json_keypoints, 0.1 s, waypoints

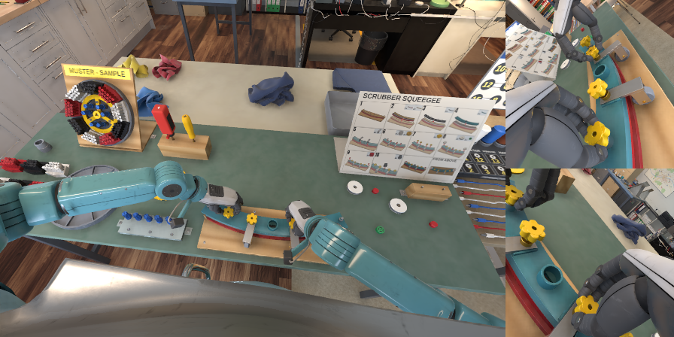R 327 -78 90, 3 2 -100, 95 30 3, 19, tips 16 31 123, 23 63 124, 6 68 125. L 343 121 89, 2 -3 -100, -33 94 -3, 18, tips 14 -31 124, 24 -67 126, 6 -62 125. Base. Camera 97 10 681, 57 8 -82, 14 -99 0
{"right": {"points": [323.7, -80.5, 209.7, 308.7, -84.3, 89.1, 345.8, -72.5, 90.4], "thumb": [15.8, 31.5, 123.2], "index": [23.4, 63.1, 124.3], "middle": [6.2, 67.8, 125.0]}, "left": {"points": [340.9, 124.3, 208.8, 337.0, 138.9, 88.2, 349.7, 102.9, 89.5], "thumb": [14.5, -31.0, 123.7], "index": [23.8, -66.8, 126.1], "middle": [5.9, -61.5, 124.7]}, "base": [0.0, 0.0, 0.000]}

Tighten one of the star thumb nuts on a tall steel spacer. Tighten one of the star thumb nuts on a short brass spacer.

{"right": {"points": [322.8, -80.5, 209.0, 315.1, -80.9, 88.6, 339.9, -78.5, 89.6], "thumb": [17.4, 51.1, 116.6], "index": [22.0, 55.3, 121.9], "middle": [5.9, 54.8, 120.5]}, "left": {"points": [341.1, 125.2, 206.8, 339.9, 133.1, 86.5, 343.0, 109.3, 87.3], "thumb": [17.7, -53.4, 115.7], "index": [21.3, -48.2, 120.1], "middle": [5.2, -51.7, 120.3]}, "base": [-0.2, 0.2, 0.000]}
